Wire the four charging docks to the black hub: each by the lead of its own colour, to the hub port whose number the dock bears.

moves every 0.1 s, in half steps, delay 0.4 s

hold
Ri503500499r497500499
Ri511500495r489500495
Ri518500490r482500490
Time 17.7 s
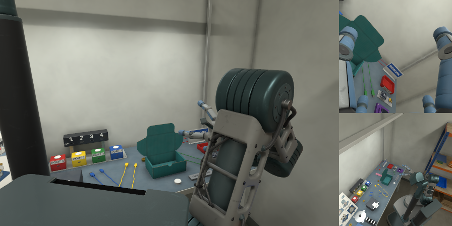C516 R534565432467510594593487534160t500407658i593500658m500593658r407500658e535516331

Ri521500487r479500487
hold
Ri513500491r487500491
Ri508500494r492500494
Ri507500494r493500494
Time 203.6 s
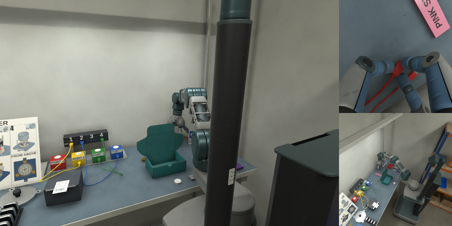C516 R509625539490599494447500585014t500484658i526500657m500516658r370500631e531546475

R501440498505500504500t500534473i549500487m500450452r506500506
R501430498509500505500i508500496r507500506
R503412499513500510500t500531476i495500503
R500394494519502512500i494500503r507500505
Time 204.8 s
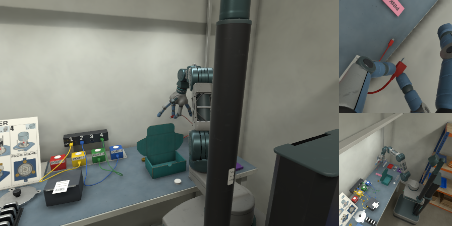C516 R509580538477591534479462590008t500488655i598500655m500515658r390500649e533519446

R517380485522530519500r505500502
R521378485521528517500
R520378482521526517500
R522378483521524519500t500530477r502500501
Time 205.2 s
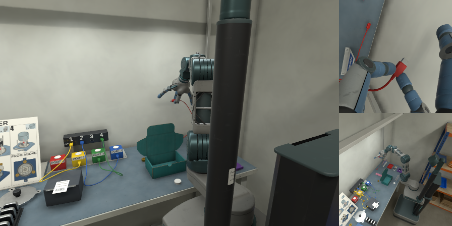C516 R510558536476578557511444582008t500487655i598500656m500515658r397500653e531513430

R521380485522522519500
R521380485522522519500
R521380480522520521500
R525382475523520524500
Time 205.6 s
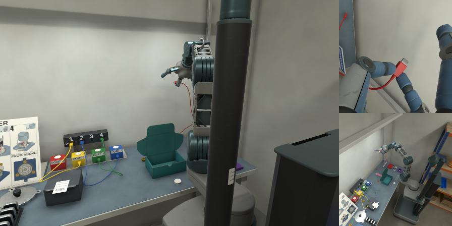C516 R515531533480565573535435567008t500487655i598500656m500515658r401500655e532512419

R534392457524518522500
R538408435523516518500
R547434413518512509500
R551460397512510502500
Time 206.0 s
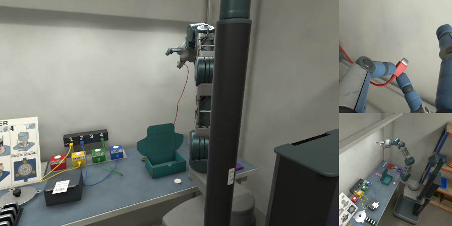C516 R520502529484547587557433547008t500487655i598500656m500515658r403500656e534512413

R554478390509508499500
R551486387510508497500
R543490384510508497500
R529492382506506500500t500530478m500450450
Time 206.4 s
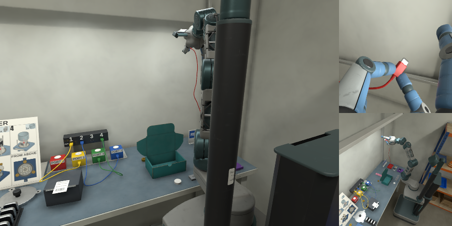C516 R529487514489534593566433533008t500487655i598500656m500515658r403500656e536513404

R490494389495496507500
R451498399485486518500
R415502420476480523500
R397502434476478523500e510484523
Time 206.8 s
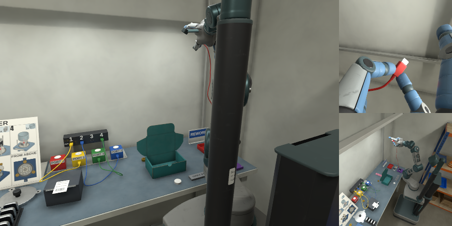C516 R538484489495527596568430523008t500487655i598500656m500515658r403500656e541521386

R387504443476476523500
R388504446475476525500
R385504447477474525500
R384506446480474524500
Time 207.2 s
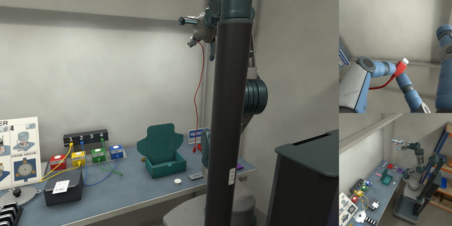C516 R526483469481535592573442537008t500487655i598500656m500515658r403500656e549525379

R388506446480476524500
R387504443482476525500
R387504443481476527500
R389506444483474528500
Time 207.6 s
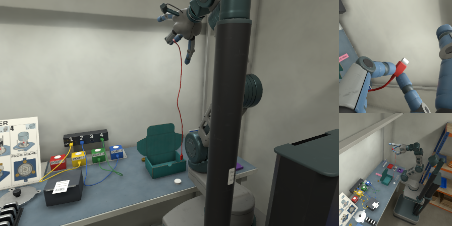C516 R502484457459543581574463557008t500487655i598500656m500515658r403500656e547522383

R390512446484474530500m500450449
R394518448482476530500
R410530456483482521500t500532475m500451452
R429546466483488511500
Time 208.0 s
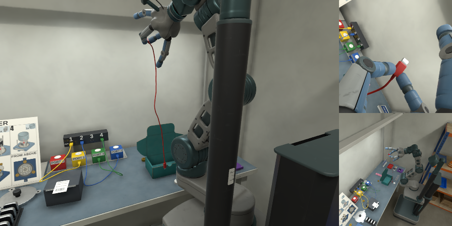C516 R475485443436543564566489574008t500487655i598500656m500515658r403500656e542522381

R453558477482496502500
R470566488483502493500
R477572498485506490500
R478574507485508490500
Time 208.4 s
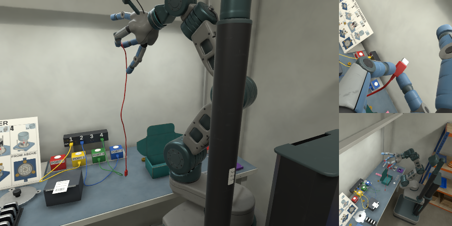C516 R457490434423538551557507582008t500487655i598500656m500515658r403500656e543523378

R476572518485510488500
R471572531488512487500e455484472
R456574547491514486500e430472464
R444576562493518484500e417460472
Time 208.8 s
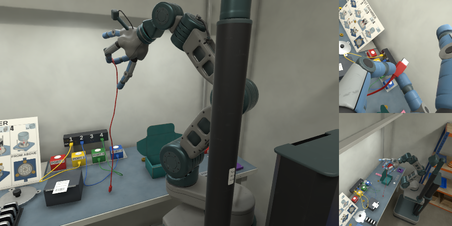C516 R449507432427549548560515578008t500488655i598500656m500515658r403500656e540524371

R437576574495520485500e417456493
R438576577497520486500e420460518
R441580576499520487500
R441588569499520487500
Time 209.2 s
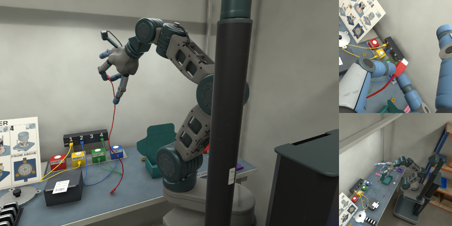C516 R440523442437560550570514570008t500488655i598500656m500515658r403500656e527518366

R443596557496516488500
R448602551495514490500
R452608541493512491500
R453610533492510493500
